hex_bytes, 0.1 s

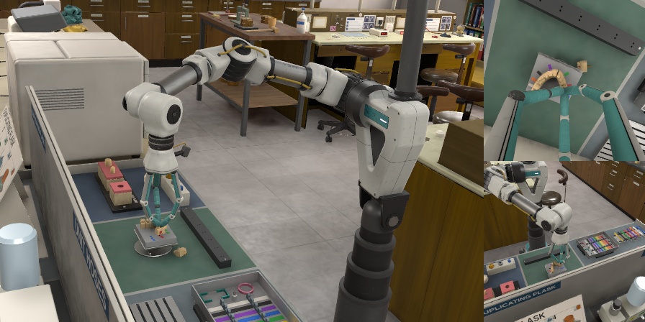R -152 694 1222, 0 100 0, 33 0 -95, 0, tips 0 -7 200, 6 3 201, -3 2 199. Base. Camera 784, 3 39 92, 100 -8 0

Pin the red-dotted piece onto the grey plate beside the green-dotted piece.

80880A821800800800FFF80080C8007E57F07FE8107F27F9800800800
